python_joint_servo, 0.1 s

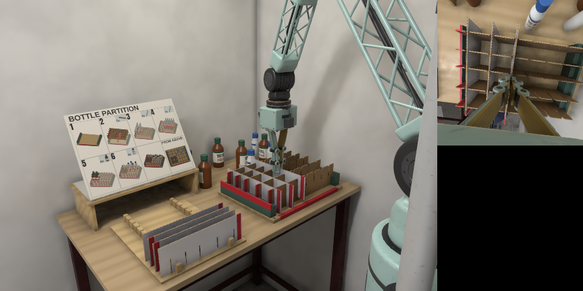R joints 16 33 122 0 25 -16, 637 -174 119, 0 0 -100, 0 -100 0, 1. Torso joints 147. Camera -199 757 620, 75 -58 -31, -62 -78 -4
arm.servo_j([0.279, 0.579, 2.125, -0.001, 0.442, -0.277])
arm.gripper.move(0.001)
torso.move(0.147)

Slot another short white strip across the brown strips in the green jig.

arm.servo_j([0.279, 0.594, 2.132, -0.002, 0.417, -0.276])
arm.gripper.move(0.000)
